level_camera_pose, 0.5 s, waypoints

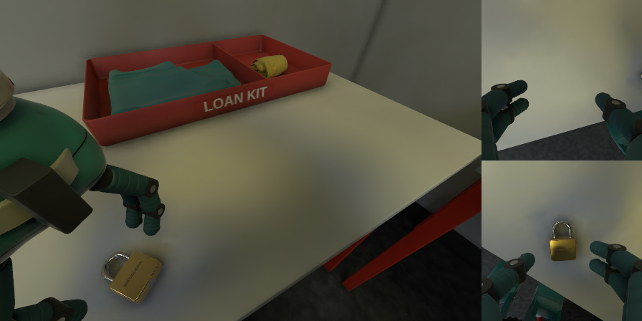R -118 188 62, 0 100 0, 35 0 94, 63, tips 0 -40 146, 12 40 146, -12 40 147. L -371 59 20, -2 98 18, 99 -1 15, 78, tips 0 48 146, 12 -47 147, -12 -47 147. Base. Head -40 45. Camera 1046, 0 71 71, 100 0 0
R470547265500600500535500594063t500500500i500500500m500500500 L407515255498598518599499515078t500500500i500500500m500500500 B500500500 E500500

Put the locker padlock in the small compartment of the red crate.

R471555266500600500535500594046t500508499i500494499m500494500
